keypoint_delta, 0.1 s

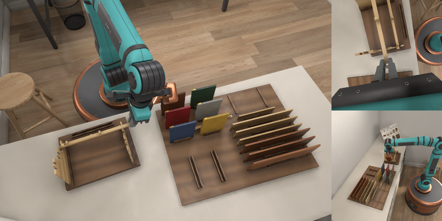R -124 745 391, -29 95 -10, -34 0 94, 9. Base. Camera 930, -1 86 50, 100 1 0

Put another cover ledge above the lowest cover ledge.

R461530483496500507502500489 B500500500
